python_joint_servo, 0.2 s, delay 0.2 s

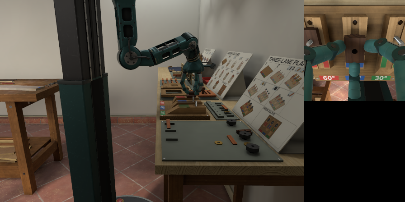R joints -28 -5 116 26 -79 140, 336 191 95, 1 1 -100, -34 -94 -1, 32, tips 0 -24 153, 22 12 153, -20 12 152. Torso joints 841. Base. Camera 356 -823 321, -21 94 -26, 98 21 -1
arm.servo_j([-0.492, -0.096, 2.023, 0.455, -1.378, 2.443])
arm.gripper.move(0.032)
arm.move_thumb(0.000, -0.024, 0.153)
arm.move_index(0.022, 0.012, 0.153)
arm.move_middle(-0.020, 0.012, 0.152)
torso.move(0.841)
base.move(0.000, 0.000, 0.000)

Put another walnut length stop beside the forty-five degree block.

arm.servo_j([-0.494, -0.115, 2.007, 0.457, -1.332, 2.418])
arm.gripper.move(0.016)
arm.move_thumb(0.000, -0.016, 0.150)
arm.move_index(0.015, 0.004, 0.150)
arm.move_middle(-0.016, 0.010, 0.151)
